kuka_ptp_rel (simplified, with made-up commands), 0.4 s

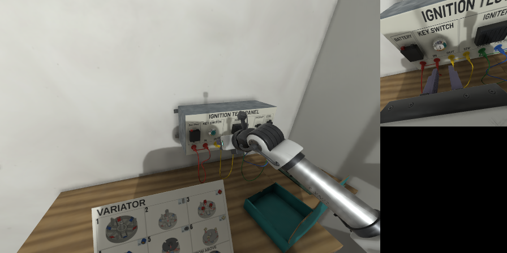R joints 96 94 -61 123 -90 56 21, 716 -176 354, 83 18 -53, 21 -98 1, 25. Torso joints 667. Base. Camera 262 -6 633, 91 -6 -41, -7 -100 0

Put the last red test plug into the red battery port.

PTP_REL {A1 0.57, A2 -0.56, A3 0.41, A4 -0.47, A5 0.67, A6 -0.05, A7 -1.49}
